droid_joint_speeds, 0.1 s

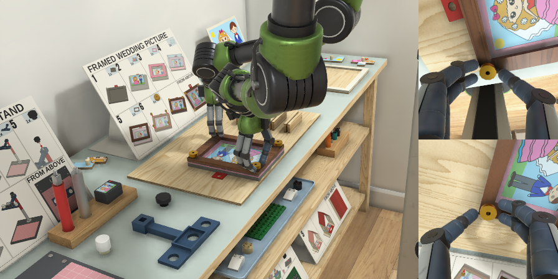R joints -4 8 67 -40 -69 -94, 514 -252 54, -2 1 -100, -36 93 2, 28, tips 0 -23 145, 12 22 147, -12 22 146. L joints -45 3 73 40 -64 102, 329 -112 55, -1 2 -100, -32 -95 -1, 29, tips 0 23 146, 12 -22 146, -12 -22 147. Torso joints 745. Base. Camera -178 919 684, 47 -76 -44, -87 -49 -8

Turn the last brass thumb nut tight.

[0.18, -0.18, 0.20, 0.73, 0.89, -1.82, 0.77, 0.000, 0.000, 0.000, 0.000, 0.000, 0.000, 0.000, 0.000, 0.000, -0.21, -0.13, 0.11, -1.03, 0.81, 2.07, 0.78, 0.000, 0.000, 0.000, 0.000, 0.000, 0.000, 0.000, 0.000, 0.000, 0.000, 0.000, 0.000, 0.00]
